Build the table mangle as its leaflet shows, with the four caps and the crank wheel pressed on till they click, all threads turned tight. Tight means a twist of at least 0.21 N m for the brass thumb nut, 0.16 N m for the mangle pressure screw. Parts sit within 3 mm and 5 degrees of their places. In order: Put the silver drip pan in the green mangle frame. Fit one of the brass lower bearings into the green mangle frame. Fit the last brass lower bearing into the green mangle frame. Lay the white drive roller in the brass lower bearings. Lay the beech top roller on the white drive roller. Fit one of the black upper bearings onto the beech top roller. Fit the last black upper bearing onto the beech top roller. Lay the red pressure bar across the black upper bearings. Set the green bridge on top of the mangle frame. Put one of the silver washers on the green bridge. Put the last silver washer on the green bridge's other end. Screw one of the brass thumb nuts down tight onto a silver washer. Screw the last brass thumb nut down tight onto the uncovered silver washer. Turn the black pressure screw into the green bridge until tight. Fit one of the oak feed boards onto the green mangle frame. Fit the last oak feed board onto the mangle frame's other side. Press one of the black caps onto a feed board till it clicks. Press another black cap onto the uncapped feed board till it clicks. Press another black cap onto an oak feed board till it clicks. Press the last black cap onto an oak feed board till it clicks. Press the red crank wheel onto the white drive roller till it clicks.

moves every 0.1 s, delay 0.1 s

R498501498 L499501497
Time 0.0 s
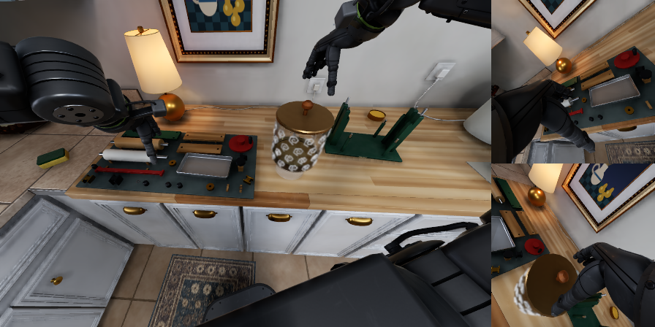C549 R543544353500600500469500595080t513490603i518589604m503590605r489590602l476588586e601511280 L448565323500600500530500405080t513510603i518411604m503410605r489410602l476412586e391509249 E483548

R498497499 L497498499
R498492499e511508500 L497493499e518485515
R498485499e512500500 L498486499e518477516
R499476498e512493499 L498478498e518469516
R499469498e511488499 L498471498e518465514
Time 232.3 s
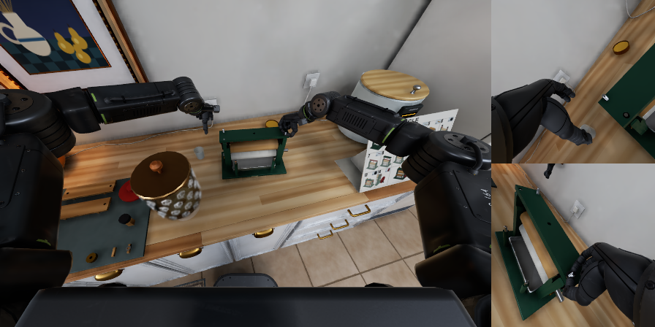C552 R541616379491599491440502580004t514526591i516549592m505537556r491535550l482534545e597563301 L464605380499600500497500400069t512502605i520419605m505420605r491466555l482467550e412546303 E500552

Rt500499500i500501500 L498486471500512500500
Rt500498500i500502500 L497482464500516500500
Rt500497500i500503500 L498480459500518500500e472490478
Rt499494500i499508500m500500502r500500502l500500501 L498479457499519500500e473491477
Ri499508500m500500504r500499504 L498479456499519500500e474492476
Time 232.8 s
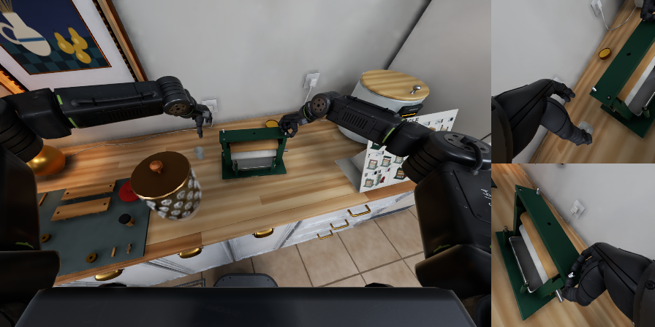C552 R541616379491599491440502580007t515524591i516551592m505537556r491535550l482534545e597563301 L464599368499600501478501402069t512502605i520419605m505420605r491466555l482467550e403543296 E500552

Rt500497500m500500505l500500501 L498479456499519500500e476493476
Rr500499503l500500501 L498479456499519500500e477493475
Rm500500502r500500502l500500501 L498479456499520500500
Rm500500501l500500501 L499479456499520500500
Rr500500501l500500501 L499479456499520500500
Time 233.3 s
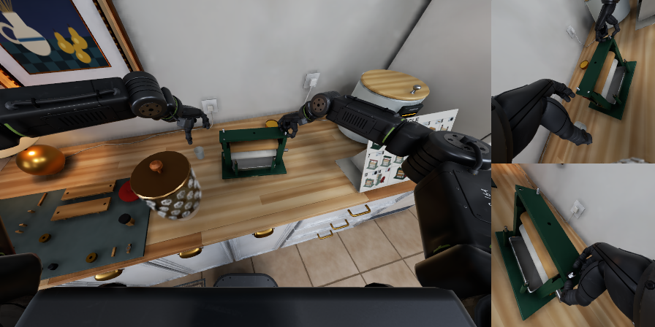C552 R541616379491599491440502580015t514520591i515559592m505536562r491534555l481534547e597563301 L463590350499600501452501412069t512502605i520419605m505420605r491466555l482467550e392540285 E500552

Rl500500501 L498479456499519500500
R501498499l500500501 L498479457499519499500
R501492499l500500501e498494503 L498481459499518499500
R501484498 L499482463499517500500
R501473497l501500501 L499486469499514500500
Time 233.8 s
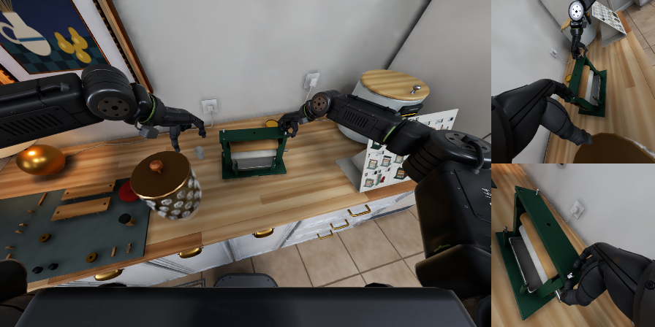C552 R542615380491599491440502580015t514520591i515559592m505536562r491534555l481534548e597563301 L462582333500600501430501428069t512502605i520419605m505420605r491466555l482467550e384540275 E500552

R502466493 L500489477499510500500
R507465479501499499500 L500493485499506500500
R513468464l500499501
R518474450502498498500e538484468
R520478442502498498500
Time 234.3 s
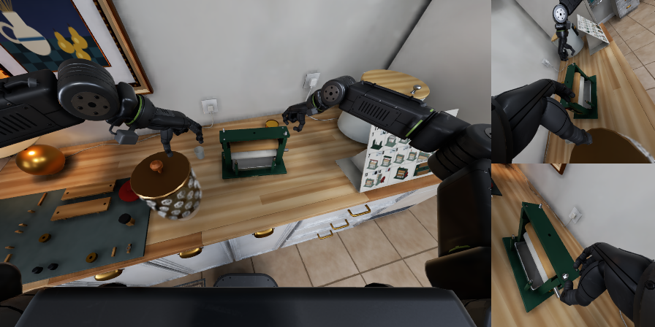C552 R544602372492599493440501580015t514520591i515559592m505536562r491534555l482533549e604557297 L462578326500600501423500437069t512502605i520419605m505420605r491466555l482467550e382540270 E500552

R521481438502497497500
R521482438502497497500
R521482438502497497500
R521482439502497498500
R520482440502497498500
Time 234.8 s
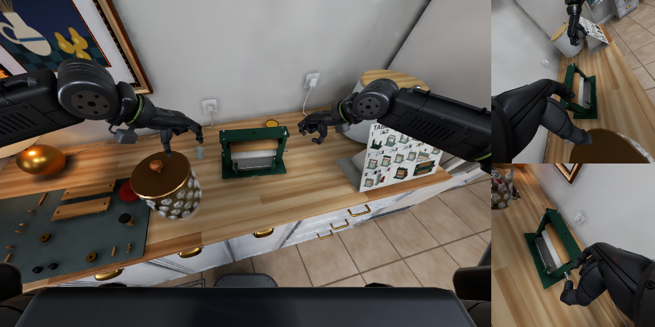C552 R553594348497600497437500578015t514520591i515559592m505536562r491534555l482533550e620552279 L462578326500600500423500437069t512502605i520419605m505420605r491466555l482467550e381540270 E500552

R519484444501497498500
R515487453501497498500
R511490464500498498500
R507494478
R503497489
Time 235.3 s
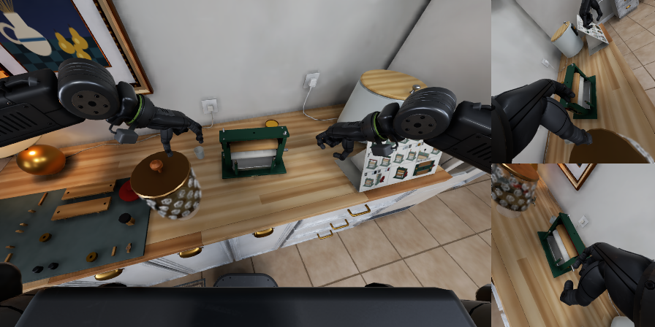C552 R560588329500600500435499576015t514520591i515559592m505536562r491534555l482533550e629551260 L462578326500600500423500437069t512502605i520419605m505420605r491466555l482467550e381540271 E500552

hold
hold
hold
hold
Lt500501500
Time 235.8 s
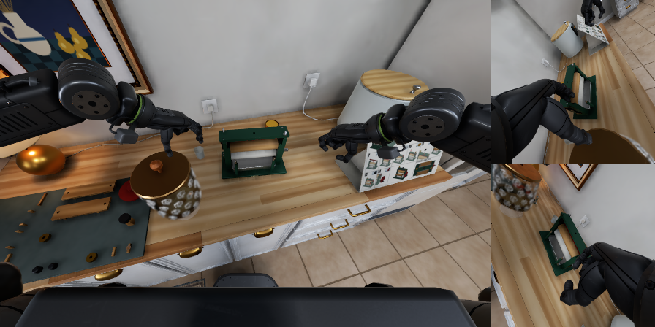C552 R561588327500600500434500575015t514520591i515559592m505536562r491534555l482533550e629551257 L462578326500600500423500437069t512502605i520419605m505420605r491466555l482467550e382540270 E500552

Lt500502500i498498500m499511498
Lt500505500i495495500m499533485
Lt500507499i494493499m500540469
Lt500506499i495495499m501529463
Lt500504499m501513475
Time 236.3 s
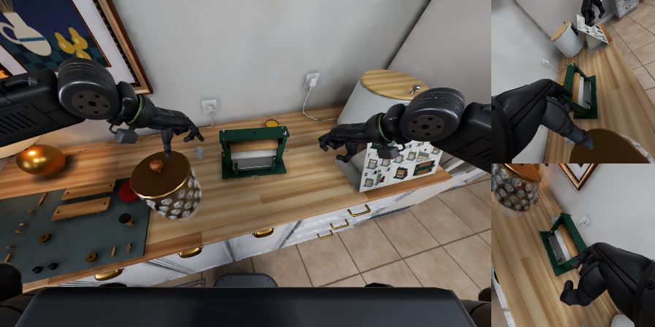C552 R561588327500600500434500575015t514520591i515559592m505536562r491534555l482533550e629551258 L462578326500600500423500437060t512508604i515413605m504457584r491466555l482467550e382540270 E500552

hold
Lm500501494
hold
Rt500500501i499501502
Rt500495507i498507508
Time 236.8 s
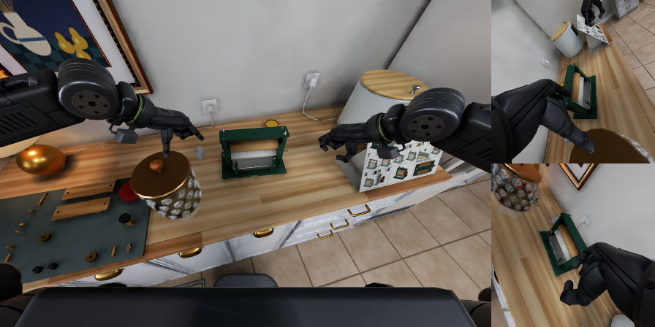C552 R561588327500600500434500575015t514520591i515559592m505536562r491534555l482533550e629551258 L462578326500600500423500437060t512510603i513412604m505463563r491466555l482467550e382540270 E500552

Rt500484513i498518513
Rt501476512i499524510
Rt498475506i500520504
Ri501512499
hold
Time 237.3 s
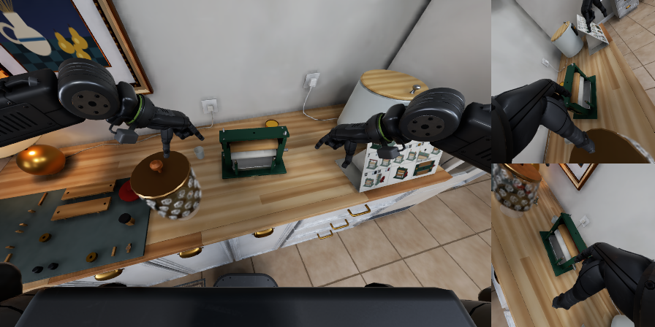C552 R561588327500600500434500575055t514494604i512586605m505536562r491534555l482533550e629551258 L462578326500600500423500437060t512511603i513412604m505463562r491466555l482467550e382540270 E500552

hold
hold
B499502501
B497508504
B492518510
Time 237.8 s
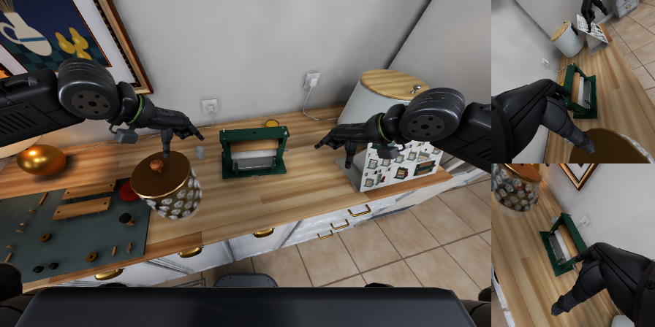C552 R561588327500600499434500575058t513490603i513585605m505536562r491534555l482533550e629551257 L462578326500600500423500437060t512511603i513412604m505463562r491466555l482467550e381540271 E500552

B487529516
B483538521
B480546526
B477553529
B474557531
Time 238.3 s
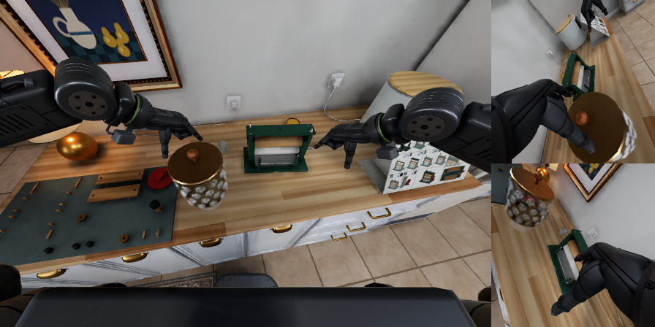C552 R560588327500600500434500575058t513490603i513585605m505536562r491534555l482533550e632551257 L461578325500600500423500437060t512511603i513412604m505463562r491466555l482467550e384541272 E500552

B474561531
B473560534
B473558533
B475553531
B479547527
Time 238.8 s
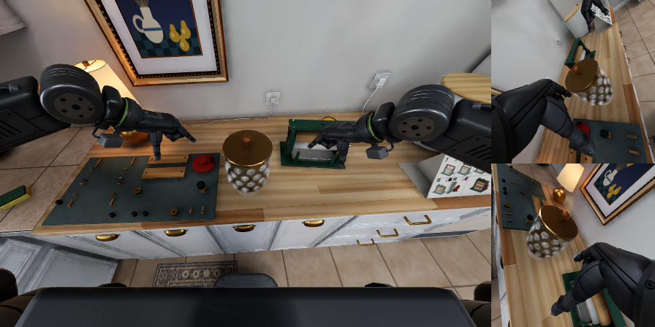C552 R554587327500600501434499575058t513490603i513585605m505536562r491534555l482533550e624551264 L455578326500600501423501437060t512511603i513412604m505463562r491466555l482467550e375544270 E500552

B483539522
R510503500500500501500 B487530516
R506501496 B491519511
B496509506
hold
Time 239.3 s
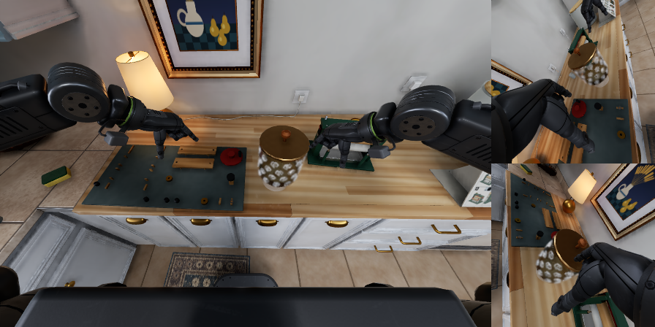C552 R555588327500600500434500575058t513490603i513585605m505536562r491534555l482533550e622552262 L457578326500600501423500437060t512511603i513412604m505463562r491466555l482467550e373543268 E500552

hold
hold
hold
hold
hold
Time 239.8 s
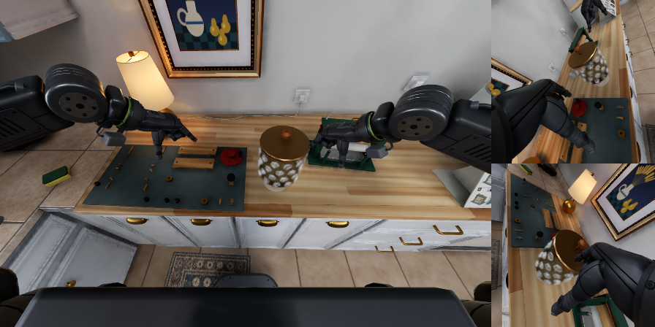C552 R554588327500600500434500575058t513490603i513585605m505536562r491534555l482533550e620551261 L456579325500600500423500437060t512511603i513412604m505463562r491466555l482467550e372543265 E500552

hold
hold
hold
hold
hold
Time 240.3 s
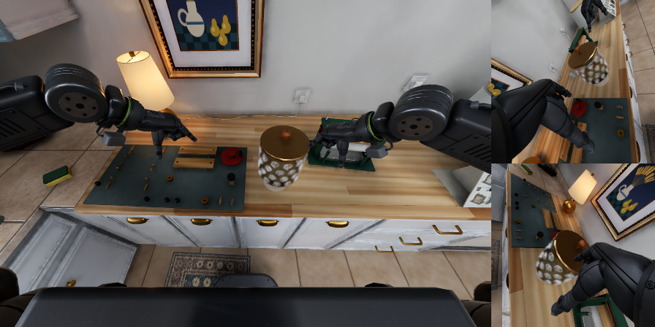C552 R554588327500600500434500575058t513490603i513585605m505536562r491534555l482533550e621551262 L456579326500600501423500437060t512511603i513412604m505463562r491466555l482467550e372543266 E500552

hold
R497500498 L497500498
R497500498500500500500 L498502499t501499501i500502501
L502512499500502500500t501493501i500507501
R497501499 L507525500500504500500t500490499i499512495
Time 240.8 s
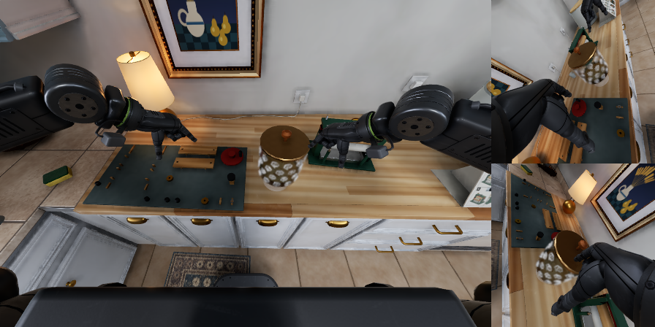C552 R554588327500600500434500575058t513490603i513585605m505536562r491534555l482533550e621551262 L456579326500600501423500437059t513510603i513413605m505463562r491466555l482467550e372543266 E500552

L512540500500507500500t500488494i500512491
L516553500500509500500i500511487
L519561499500510500500i501509491
L521564499500511499500i501510495e526511545
L522565499500511499500t499504490i501509498
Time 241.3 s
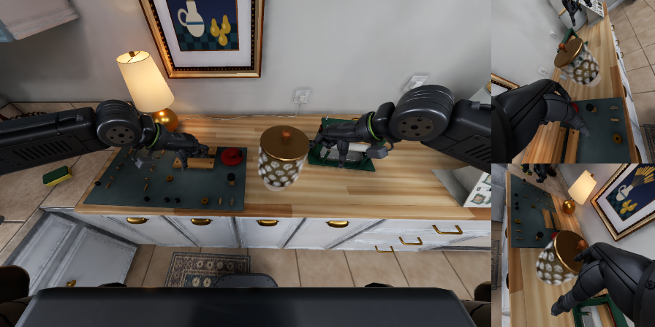C552 R554588327500600500434499575058t513490603i513585605m505536562r491534555l482533550e621551262 L463598326499600500416500445031t513492607i513433592m505463562r491466555l482467550e374547272 E500552

L522565499500511499500t499500488i501506500
L522565499500511500500t500492491i500504500
L522565499500511500500t501489494
L522565499501511500500t501490497i500501500e540526543
L521565499501511499500t499498499i500502499e541529539
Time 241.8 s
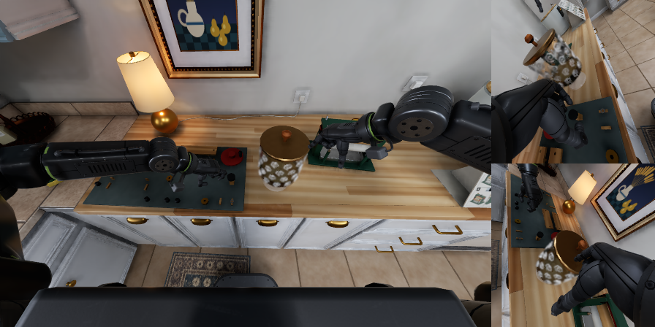C552 R554588327500600500434499575058t513490603i513585605m505536562r491534555l482533550e621551262 L473625326500600500409500459021t514486591i514441592m505463562r491466555l482467550e382556284 E500552

L521563500501511499500t499504500i500500499
L520560500500511500500t500499500i500499500
L517551500500509500500
L512540500500507500500i500500501
L507525501t500497500
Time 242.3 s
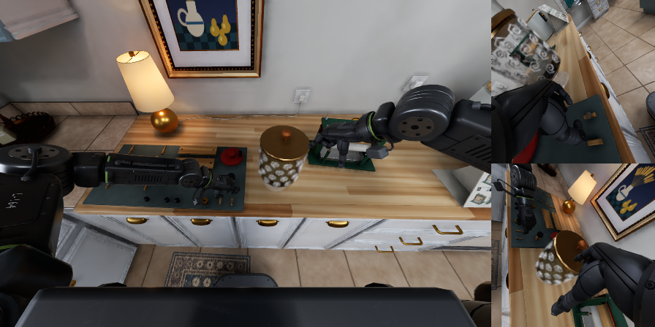C552 R554588327500600500434499576058t513490603i513585605m505536562r491534555l482533550e621551261 L482649325500600499404500473019t514484591i514440591m505463562r491466555l482467550e394568295 E500552

L502513501t500496499i501505498m500500499r500500499l500500499
L499505500501501500500t500499500i500500499m500501500r500501500l501500500
Lt501499500i500499500m500501500
Lm500500501r500500501
hold
